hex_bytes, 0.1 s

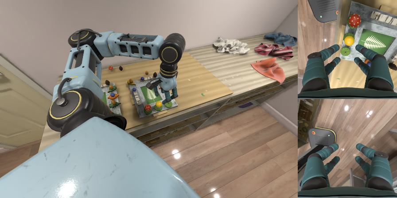R 457 376 -184, 0 100 0, 82 0 -58, 40, tips 18 -28 131, 19 28 131, -19 28 131, -19 -28 131. L 66 367 289, -1 100 0, -55 0 84, 36, tips 19 26 131, 19 -26 131, -19 -26 131, -19 26 131. Base. Head 46 53. Camera 1343, -1 80 60, 100 1 0

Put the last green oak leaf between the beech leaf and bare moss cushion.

7E77F67F57FD808800A4680080080080080080080080080080080080081B8007F7800800800AD480080080080080080080080080080080080070189277A800800
